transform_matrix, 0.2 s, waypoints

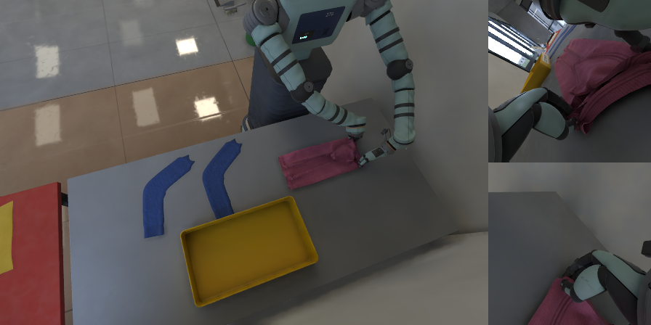R 445 165 12, 0 -10 -99, 4 99 -10, 2, tips 15 37 100, 18 50 103, 3 53 103. L 586 151 21, 14 -6 -99, -8 99 -7, 1, tips 13 -37 100, 17 -50 104, 3 -51 103. Base. Camera 790 -562 998, -36 16 -92, 31 95 4
right matrix: -0.999 0.036 0.003 0.445 0.036 0.994 -0.101 0.165 -0.006 -0.100 -0.995 0.012; gripper: 0.002; thumb: 0.015 0.037 0.100; index: 0.018 0.050 0.103; middle: 0.003 0.053 0.103
left matrix: -0.987 -0.076 0.138 0.586 -0.084 0.995 -0.056 0.151 -0.133 -0.067 -0.989 0.021; gripper: 0.001; thumb: 0.013 -0.037 0.100; index: 0.017 -0.050 0.104; middle: 0.003 -0.051 0.103
base: 0.000 0.000 0.000

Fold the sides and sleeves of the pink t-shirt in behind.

right matrix: -0.999 0.036 0.003 0.445 0.036 0.994 -0.100 0.160 -0.006 -0.100 -0.995 0.011; gripper: 0.000; thumb: 0.015 0.047 0.096; index: 0.017 0.040 0.101; middle: 0.004 0.047 0.102
left matrix: -0.987 -0.077 0.138 0.586 -0.085 0.995 -0.056 0.151 -0.133 -0.067 -0.989 0.021; gripper: 0.000; thumb: 0.014 -0.042 0.099; index: 0.017 -0.042 0.101; middle: 0.003 -0.047 0.103
